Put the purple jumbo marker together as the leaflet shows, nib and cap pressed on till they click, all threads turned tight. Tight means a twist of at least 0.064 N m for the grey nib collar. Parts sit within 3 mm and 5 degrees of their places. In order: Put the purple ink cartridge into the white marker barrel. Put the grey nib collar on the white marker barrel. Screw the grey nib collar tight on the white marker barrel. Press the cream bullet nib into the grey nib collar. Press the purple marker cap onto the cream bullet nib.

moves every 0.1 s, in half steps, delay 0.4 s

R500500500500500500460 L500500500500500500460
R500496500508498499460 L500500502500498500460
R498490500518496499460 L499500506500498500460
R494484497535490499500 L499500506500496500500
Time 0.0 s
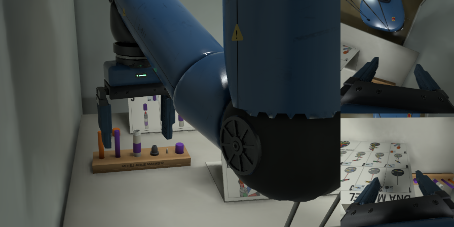C521 R545558435500600500407500464094e597521379 L487558373500600500407500464094e522523305

R491476495551482497460 L499500506500496500460
R489468492560476492461 L496500512500494500463
R487466492562472491500 L495500518500490500500
R485466492560470488500 L495502521500488500500
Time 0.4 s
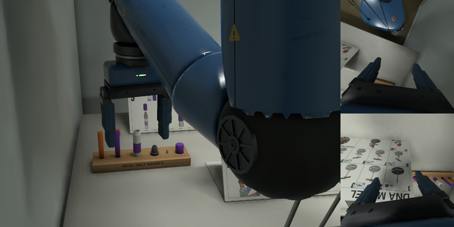C521 R544556435500599515408506461077e599523374 L487558374500600500407500462068e521523306

R485466492559468484500 L495502523500486500500
R483468491557466482500 L494502525500486500500
R481470489555466482500 L494502527500486500500
R480470485553464479500 L494502527500486500500
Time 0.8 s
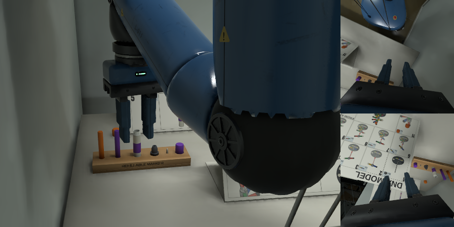C521 R541549433499582557419533452038e609525364 L486558378500600500410500456031e519524309

R478470485554464475500 L494502527500486500500
R478470483554464475500 L494502525500486500500
R476472482552464475500 L495502523500486500500
R475472480552466473500 L495502523502486500500
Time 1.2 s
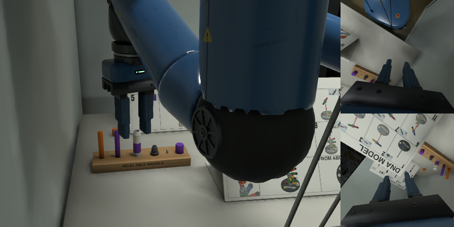C521 R537542431489552585439564453038e619525359 L485559384500600500416500446031e517524315

R473474478553468471500 L495502523502488500500
R473476476551468471500 L495502520500490500500
R471476474551468469500 L496500514500494500500
R470476471553470467500 L497500510500496500500
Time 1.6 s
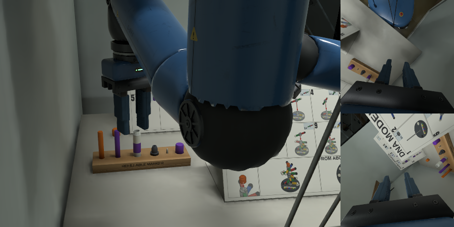C521 R531535426472518594465590472038e627524359 L484560389500600500422500437031e514525320

R470480469553472467500 L499500508500496500500
R468482467552472465500 L499500504500496500500
R466484467552474465500
R472488472545480470500
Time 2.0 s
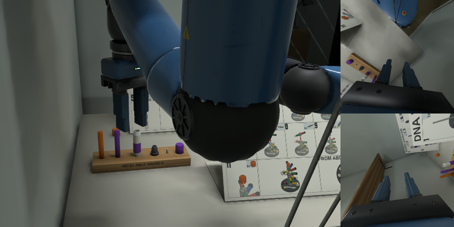C521 R525530421451491587492599506038e632523358 L483560393500600500426500433031e513525323

R481492479531486478500
R490494488516492488500
hold
R498498500
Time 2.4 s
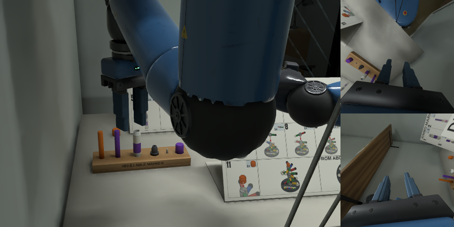C521 R518527414432477569512590542038e634522356 L482560393500600500427500432031e513525323

R500498500500500500500
hold
R500500500
hold
B500499502
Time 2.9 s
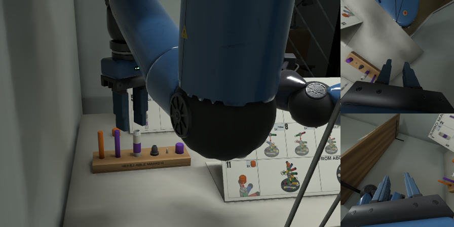C521 R517526412428476565515586549038e635522356 L482560393500600500427500432031e513525323

B500497512
B500492529
B500487545
B500485551
B501486549
B501490538
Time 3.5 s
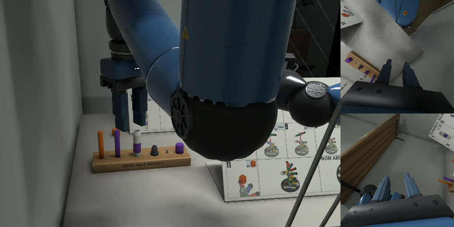C521 R515526411426476563514586550038e635522359 L481560391500600500429500430031e514525321

B500495520
hold
hold
hold
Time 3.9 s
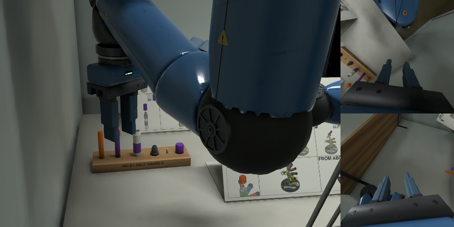C521 R509526405418475552506586551038e634522370 L478560380500600500440500420031e520525316

hold
hold
hold
hold
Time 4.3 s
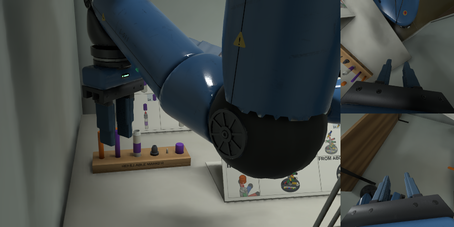C521 R507526403417476550506586551038e634522371 L477560378500600500442500419031e521525315

hold
hold
hold
R500508500e500510500 L500508500e500510500
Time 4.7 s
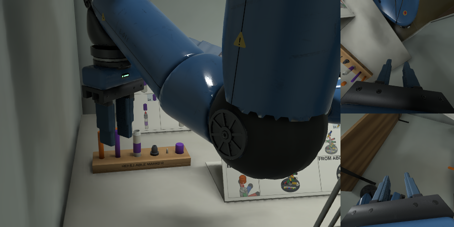C521 R508526404417476550505586551038e634522371 L478560378500600500442500419031e521525315

R502522500e500522500 L502522500e500522500
R502534500e500534500 L502534500e500534500
R500544500e498540500 L500544500e500540498
R498550500e498542500 L498552500e502542498
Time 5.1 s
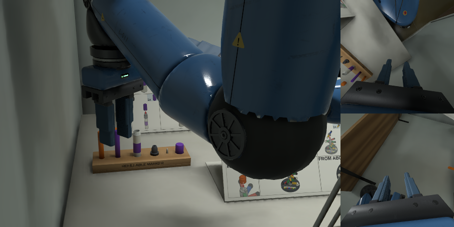C521 R507526403417476550506586551038e634523371 L477560378500600500442500419031e521525315

R498548500e498542500 L498548500e500540498
R500542500e500540500 L500542500e500540500
R502540500e500540500 L502538500e500540500
R502538500e500540500 L502538500e500540500
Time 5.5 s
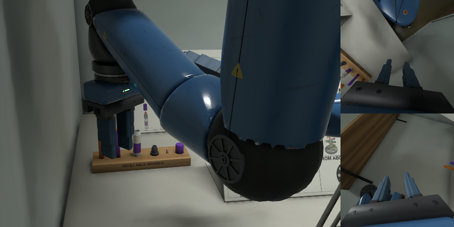C521 R507535403417476550506586551038e634531371 L478569378500600500442500419031e521534315

R500538500e500540500 L500538500e500540500
R500538500e500540500 L500538500e500540500
R500538500e500540500 L500538500e500540500
R500538500e500540500 L500536500e500540500
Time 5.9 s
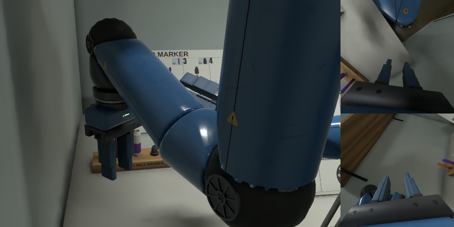C521 R507545403417476550506586551038e634540371 L477579378500600500442500419031e521543315

R500540500e500540500 L500538498e500540500
R500536500e500540500 L500538500e500540500
R500528500e502540500 L500530500e498540502
R500516500e502528500 L500516500e497528504
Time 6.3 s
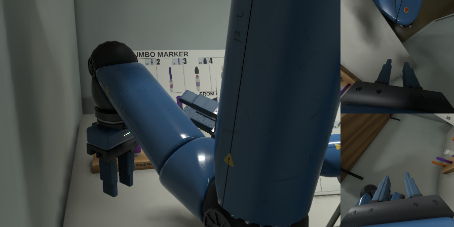C521 R507553403417476550506586551038e634549371 L478588378500600500442500419031e521552315

hold
hold
hold
hold
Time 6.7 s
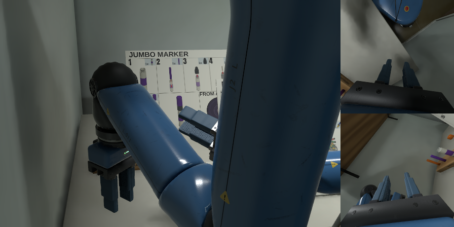C521 R507561404417476550506586551038e634557371 L478595378500600500442500419031e521560315

hold
R499508510505506497500 L499500510500498500500
R495518521507512491500 L497498522500494500500
R491524531510516485500 L494494540500488500500
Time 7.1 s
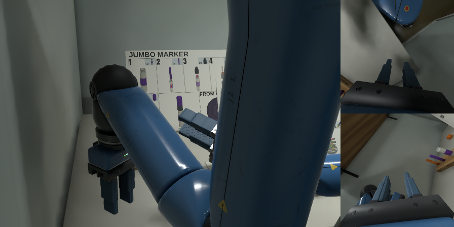C521 R507561403417476550506586551038e634557371 L477595378500600500442500419031e521560315

R490530539515520480500 L492492555500482500500
R487538549518526474500 L489490575500476500500
R484542554518528470500 L485486591500472500500
R480544554519528466500 L483484601500470500500
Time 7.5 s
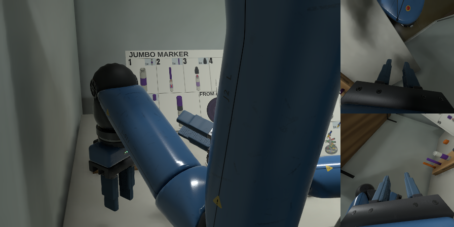C521 R506564408419478555515582555038e631558371 L477594383500600500446500416031e518559319

R479544549517526464500 L485484605502468500500
R477544547515526464500 L485484605502466500500
R475544545514524462500 L485482605502468500500
R474544543514522460500 L483480605502468500500
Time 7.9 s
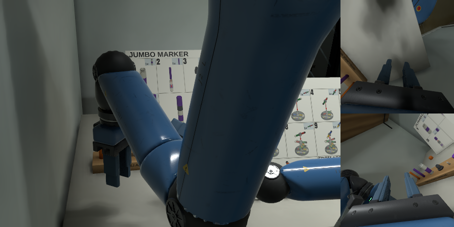C521 R503573419428486568543567560038e621559371 L474592402500600499464499407031e510556336

R472544540512520459500 L483482605502468500500
R470544538510518457500 L485482601502468500500
R469542534508516457500 L486482595502470500500
R474536527506514460500 L488484581502476500500
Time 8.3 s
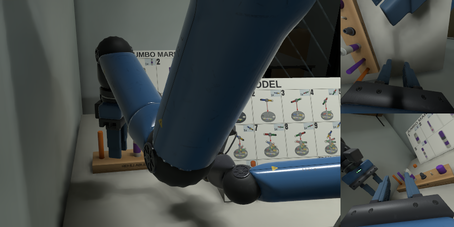C521 R497583429439496579570543556038e608560372 L470588426500600499489499401031e503548355

R479528521503510466500 L491486563502480500500
R482522516502508474500 L494490542502486500500
R486516512501506480500 L496494526502492500500
R493508505 L498498512
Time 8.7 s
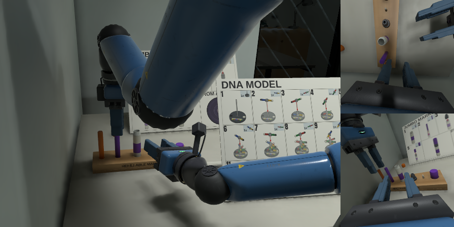C521 R491592437450508586586514549038e593558375 L467585446500600499511499401031e497534373

R498502502501500496500 L499498504
hold
hold
L498508498
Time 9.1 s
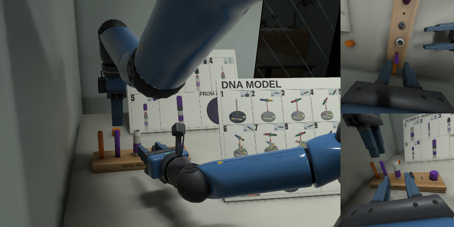C521 R488596439456514588589500545038e586556376 L466583453500600500518500402031e496528379

L498516498
L498524498
L498528500
L498524500
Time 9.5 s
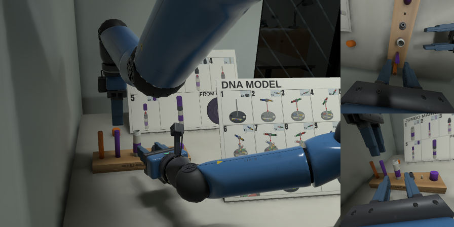C521 R487596440455514588589500545038e586556376 L466584453500600500518500402031e496528379

L498516500
L500508500
hold
hold
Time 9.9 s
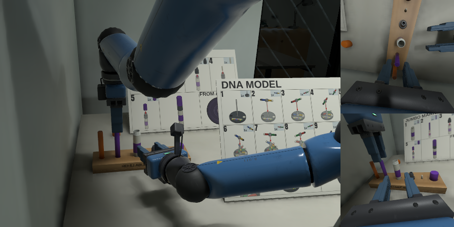C521 R487596440455514588589500545038e586556376 L466589453500600500518500402031e495528379

L500500500500500500476
hold
hold
hold
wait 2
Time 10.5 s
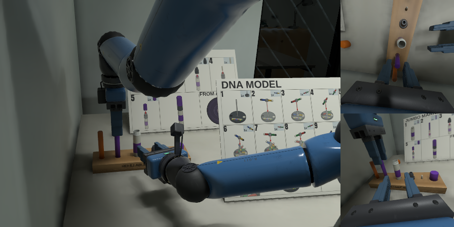C521 R487596440455514588589500545038e586556376 L465591453500600500518500402031e495527379

hold
hold
L500490498
L500478498
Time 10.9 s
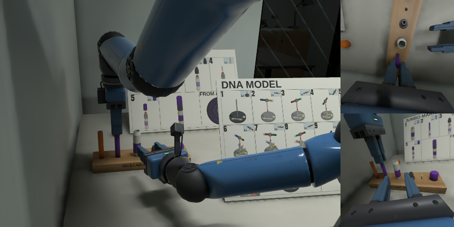C521 R487596440455514588589500545038e586556376 L465591453500600500518500402013e495527379

L500462500
L500448500
L502432500
L504420501
L520422503
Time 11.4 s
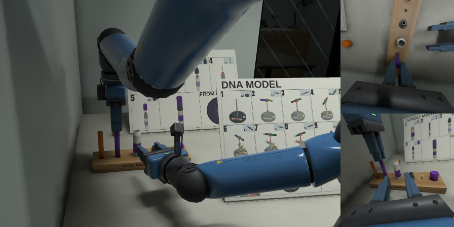C521 R487596440455514588589500545038e586556376 L465586453500600500518500402013e495528379

L538436505
L551464509
L555488510
L542502506
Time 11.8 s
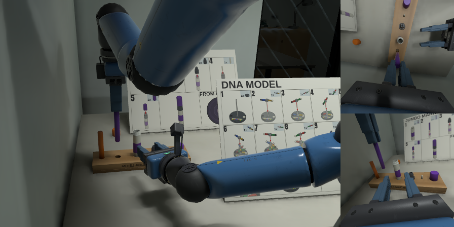C521 R487596440455514588589500545038e586556376 L467570453500600501518501402013e496527380

L524506503
hold
L502500500
hold
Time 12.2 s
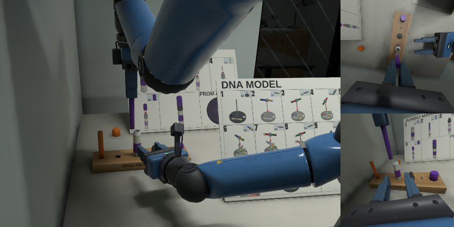C521 R488596440455514588589500545038e586556376 L478565455500600500518500402013e501527381

hold
hold
L500500500
L500500500
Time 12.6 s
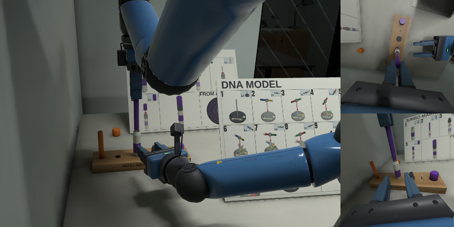C521 R487596439455514588589500545038e586556376 L479566455500600500518500402013e501527381

L502500500502500502500
L502502500504500503500
L502504500
L500506498
L500508498
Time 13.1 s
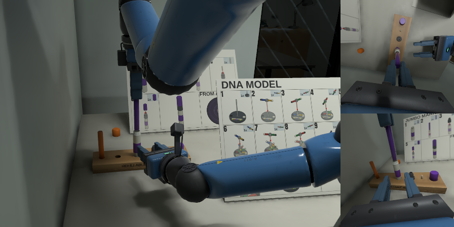C521 R487596440455514588589500545038e586556376 L479566456499600501518501402013e501527381

L500508500
L500508500
hold
hold
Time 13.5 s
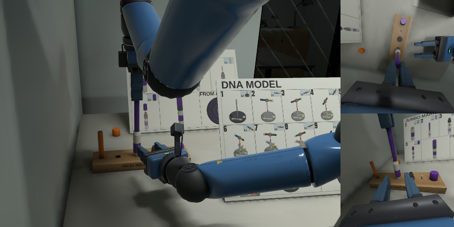C521 R487596440455514588589500545038e586556376 L479567455499600502518502402013e502528380

hold
L500500500
hold
L500508500
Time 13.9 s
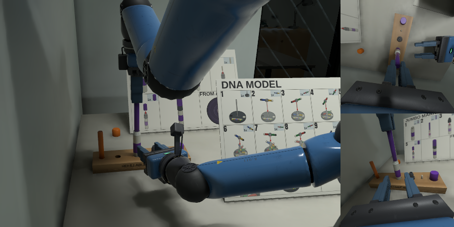C521 R487596440455514588589500545038e586556376 L479568455499600502518502402013e502529380

L500518500
L500536500
L500552500
L500560500
L500560500
L500548500
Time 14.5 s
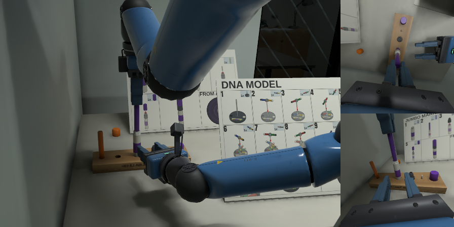C521 R487596440455514588589500545038e586556376 L479571456499600502518502402013e502529379

L500534500
L500522498
L500516498500500500521
L500508500
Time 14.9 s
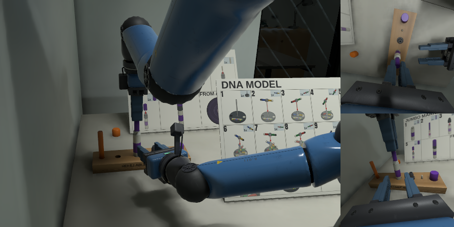C521 R487596440455514588589500545038e586556376 L479585456499600501518501402013e502531378

hold
hold
hold
hold
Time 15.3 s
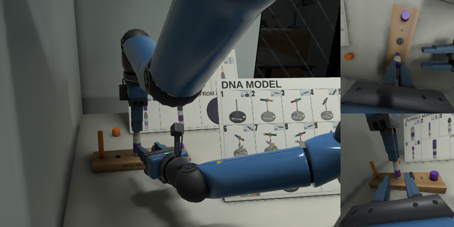C521 R487596440455514588589500545038e586556376 L479590455499600501518501402013e502531378

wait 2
L510498501
L520498503
L535498507498498500500
L547502509
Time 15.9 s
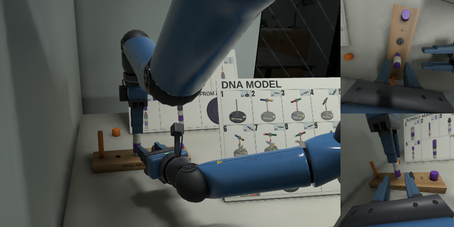C521 R487596440455514588589500545038e586556376 L479589456499600501518502402034e502531378

L547516509
L538532505498500498500
L520532503
L506522503
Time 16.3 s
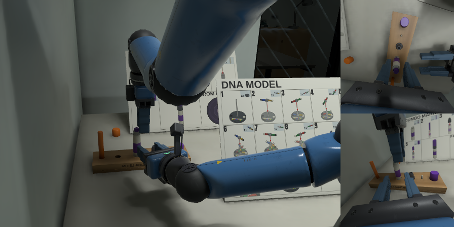C521 R487596440455514588589500545038e586556376 L486589457499600501519501402034e506531379

hold
L500502500
hold
hold
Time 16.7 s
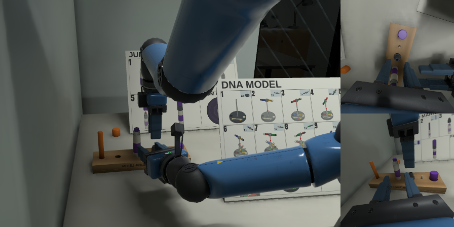C521 R487596440455514588589500545038e586556376 L491596458500600500519500402034e508530380

L500506498
L500516498
L500526500
L500530500
L500528500
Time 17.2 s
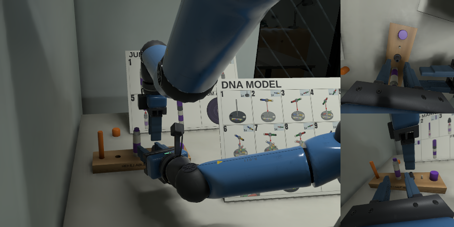C521 R487596440455514588589500545038e586556376 L491597458500600500519500402034e508530380

L500524500
L500520500
L500516500
L500508500
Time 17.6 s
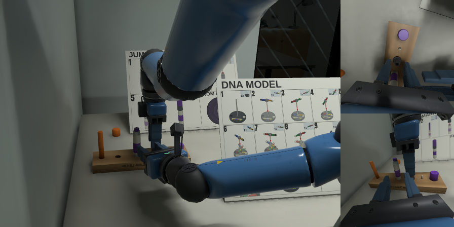C521 R487596440455514588589500545038e586556376 L491603458500600500519500402034e507529381

hold
hold
L502500498500500500476
hold
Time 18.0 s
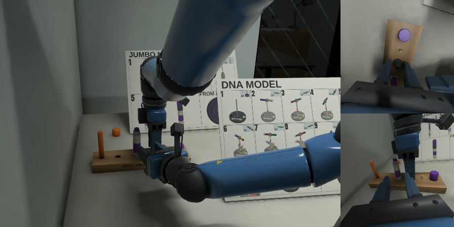C521 R487596440455514588589500545038e586556376 L491607458500600500519500402034e507528382

L500500500
hold
hold
hold
hold
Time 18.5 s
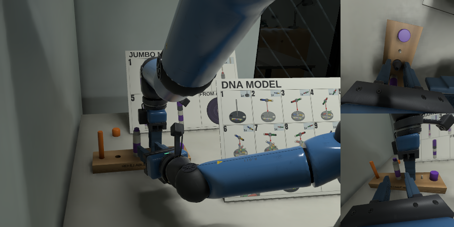C521 R487596440455514588589500545038e586556376 L492607458500600500519500402034e507528382

hold
hold
hold
L500488500500490500500
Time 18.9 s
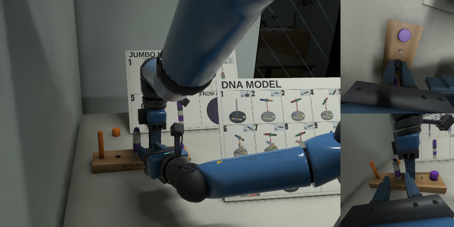C521 R487596440455514588589500545038e586556376 L491607458500600500519500402017e507528382

L500478500500480500500
L500470500500472500500
L500464498500466500500
R497500508 L500462498500464500500
R491502517 L500462500500464500500
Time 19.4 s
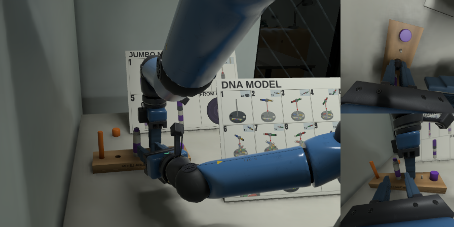C521 R487596440455514588589500545038e586556376 L491604458500600500526500404017e507529382

R483504532 L500462500500464500500
R475508545 L500462500500464500500
R473508551 L500462500498464500500
R475506549 L500460500498464500500
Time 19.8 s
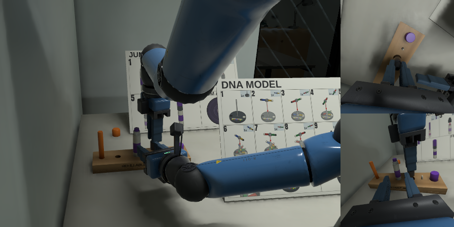C521 R487596441455514588589500545038e585555377 L491596458500600500551500414017e508531380

R478504539 L500460500500464500500
R484504530 L500462498500464500500
R489504523 L494466497500462500500
R491502517 L484470498500464500500
